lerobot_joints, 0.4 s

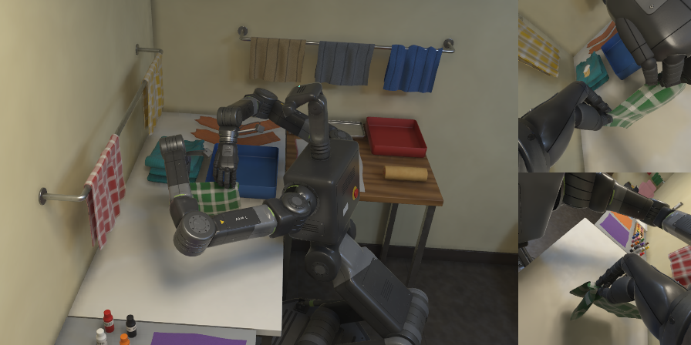R joints 112 10 -74 102 117 -68 -18, 311 127 196, 0 1 -100, -39 92 1, 0, tips 13 37 125, 24 49 125, 5 52 126, -13 49 122, -28 49 109. L joints 116 60 -82 108 116 -73 -16, 451 188 195, 0 0 -100, -39 92 0, 1, tips 15 -36 126, 20 -51 126, 4 -52 126, -12 -47 122, -28 -49 109. Torso joints 183. Base. Camera -366 1486 1246, 33 -77 -55, -91 -42 4
{"right_j1.pos": 112.2, "right_j2.pos": 9.7, "right_j3.pos": -74.5, "right_j4.pos": 101.8, "right_j5.pos": 117.1, "right_j6.pos": -68.3, "right_j7.pos": -17.8, "right_grip.pos": 0, "right_thumb_x.pos": 12.7, "right_thumb_y.pos": 37.2, "right_thumb_z.pos": 125.1, "right_index_x.pos": 24.4, "right_index_y.pos": 49.1, "right_index_z.pos": 125.3, "right_middle_x.pos": 4.6, "right_middle_y.pos": 52.0, "right_middle_z.pos": 125.8, "right_ring_x.pos": -13.4, "right_ring_y.pos": 48.7, "right_ring_z.pos": 121.9, "right_little_x.pos": -27.9, "right_little_y.pos": 49.3, "right_little_z.pos": 109.3, "left_j1.pos": 116.3, "left_j2.pos": 60.0, "left_j3.pos": -81.8, "left_j4.pos": 107.9, "left_j5.pos": 115.5, "left_j6.pos": -73.3, "left_j7.pos": -15.8, "left_grip.pos": 1, "left_thumb_x.pos": 14.7, "left_thumb_y.pos": -36.2, "left_thumb_z.pos": 125.8, "left_index_x.pos": 20.1, "left_index_y.pos": -51.3, "left_index_z.pos": 125.9, "left_middle_x.pos": 3.9, "left_middle_y.pos": -52.0, "left_middle_z.pos": 125.7, "left_ring_x.pos": -12.3, "left_ring_y.pos": -47.4, "left_ring_z.pos": 122.0, "left_little_x.pos": -27.9, "left_little_y.pos": -49.1, "left_little_z.pos": 109.1, "t1.pos": 182.7, "forward.pos": 0.0, "left.pos": 0.0, "turn_left.pos": 0.0}

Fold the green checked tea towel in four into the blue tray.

{"right_j1.pos": 112.6, "right_j2.pos": 22.2, "right_j3.pos": -70.8, "right_j4.pos": 111.5, "right_j5.pos": 122.2, "right_j6.pos": -71.4, "right_j7.pos": -17.8, "right_grip.pos": 0, "right_thumb_x.pos": 17.9, "right_thumb_y.pos": 64.9, "right_thumb_z.pos": 113.8, "right_index_x.pos": 19.6, "right_index_y.pos": 36.1, "right_index_z.pos": 119.6, "right_middle_x.pos": 4.5, "right_middle_y.pos": 44.5, "right_middle_z.pos": 122.1, "right_ring_x.pos": -12.9, "right_ring_y.pos": 47.3, "right_ring_z.pos": 121.6, "right_little_x.pos": -27.9, "right_little_y.pos": 49.5, "right_little_z.pos": 109.3, "left_j1.pos": 120.3, "left_j2.pos": 49.6, "left_j3.pos": -83.4, "left_j4.pos": 109.0, "left_j5.pos": 113.6, "left_j6.pos": -69.6, "left_j7.pos": -4.5, "left_grip.pos": 0, "left_thumb_x.pos": 18.0, "left_thumb_y.pos": -65.3, "left_thumb_z.pos": 114.0, "left_index_x.pos": 19.5, "left_index_y.pos": -35.4, "left_index_z.pos": 119.9, "left_middle_x.pos": 4.0, "left_middle_y.pos": -44.8, "left_middle_z.pos": 122.4, "left_ring_x.pos": -12.2, "left_ring_y.pos": -47.7, "left_ring_z.pos": 121.8, "left_little_x.pos": -27.8, "left_little_y.pos": -49.9, "left_little_z.pos": 109.1, "t1.pos": 183.2, "forward.pos": 0.0, "left.pos": -0.1, "turn_left.pos": 0.0}
